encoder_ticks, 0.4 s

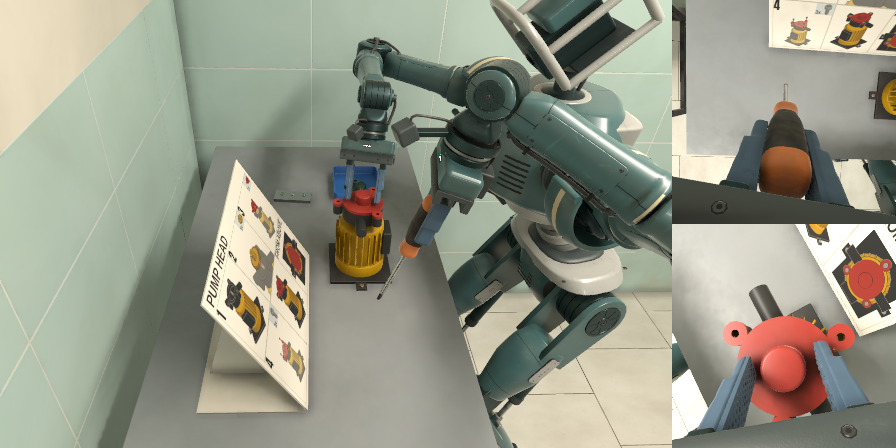R joints 95 48 -86 127 -89 70 16, 381 -77 194, 17 38 -91, 90 -43 -1, 52. L joints 145 64 -109 108 -64 98 26, 397 291 383, 26 -9 -96, -33 -94 0, 29. Torso joints 323. Base. Camera 644 824 808, -18 -78 -59, -98 20 3
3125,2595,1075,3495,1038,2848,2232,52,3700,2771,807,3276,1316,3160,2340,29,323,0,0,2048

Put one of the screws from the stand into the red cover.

3164,2604,1082,3489,1081,2863,2226,52,3701,2771,807,3277,1316,3160,2340,0,323,0,0,2048
